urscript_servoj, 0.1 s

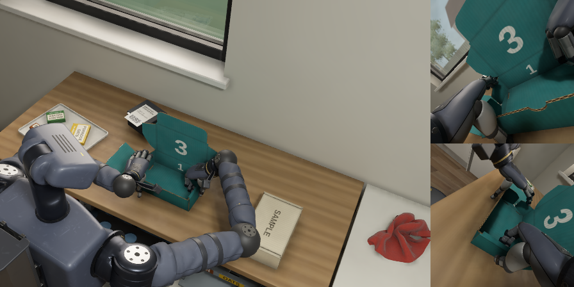R joints 73 32 -78 76 102 -68 -56, 569 -92 814, 2 -6 -100, -6 100 -6, 11, tips 15 30 125, 22 55 123, 6 56 123, -10 43 52, -23 41 50. L joints 60 27 -87 117 1 -109 99, 522 97 815, 38 15 -91, -85 -34 -41, 96, tips 15 29 113, 21 -122 113, 3 -122 115, -12 -124 111, -29 -119 90. Torso joints 601. Base. Camera -410 -649 2160, 64 33 -70, 52 -85 8
servoj([1.2806, 0.5549, -1.3663, 1.3342, 1.7887, -1.1905, -0.9765]) # right
rq_move(227) # right
set_thumb([0.015, 0.030, 0.125]) # right
set_index([0.022, 0.055, 0.123]) # right
set_middle([0.006, 0.056, 0.123]) # right
set_ring([-0.010, 0.043, 0.052]) # right
set_little([-0.023, 0.041, 0.050]) # right
servoj([1.0433, 0.4704, -1.5269, 2.0393, 0.0187, -1.8977, 1.7226]) # left
rq_move(0) # left
set_thumb([0.015, 0.029, 0.113]) # left
set_index([0.021, -0.122, 0.113]) # left
set_middle([0.003, -0.122, 0.115]) # left
set_ring([-0.012, -0.124, 0.111]) # left
set_little([-0.029, -0.119, 0.090]) # left
set_torso([0.601])
set_base([0.000, 0.000, 0.0000])

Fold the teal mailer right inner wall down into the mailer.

servoj([1.2773, 0.5464, -1.3638, 1.3208, 1.7981, -1.1993, -0.9788]) # right
rq_move(226) # right
set_thumb([0.016, 0.031, 0.124]) # right
set_index([0.022, 0.057, 0.123]) # right
set_middle([0.006, 0.058, 0.123]) # right
set_ring([-0.010, 0.043, 0.053]) # right
set_little([-0.022, 0.042, 0.050]) # right
servoj([1.0370, 0.4744, -1.5163, 2.0255, 0.0475, -1.8754, 1.7190]) # left
set_thumb([0.015, 0.030, 0.113]) # left
set_middle([0.004, -0.111, 0.118]) # left
set_ring([-0.012, -0.124, 0.110]) # left
set_little([-0.028, -0.118, 0.091]) # left
set_base([0.000, 0.000, -0.0001])
